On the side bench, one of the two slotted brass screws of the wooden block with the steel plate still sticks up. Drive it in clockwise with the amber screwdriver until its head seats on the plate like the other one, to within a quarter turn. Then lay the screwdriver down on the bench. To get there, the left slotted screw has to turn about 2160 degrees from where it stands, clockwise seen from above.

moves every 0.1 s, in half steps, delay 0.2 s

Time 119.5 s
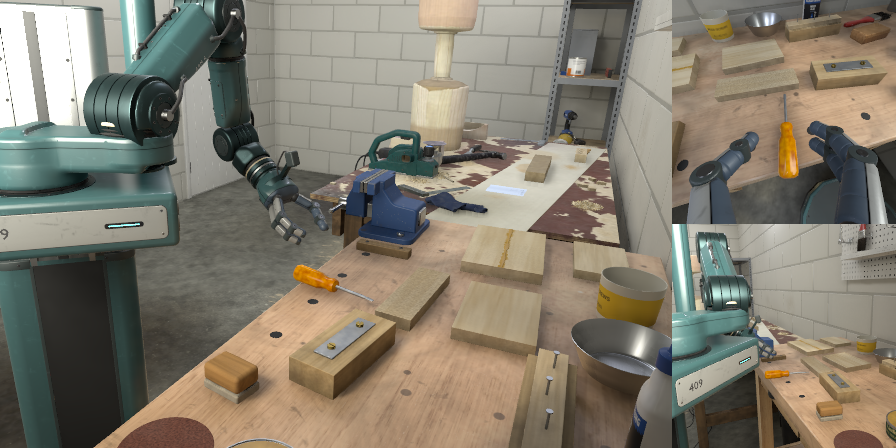C520 R490579467565557450438500421050t500467622i510532623m490532623e447492479

done
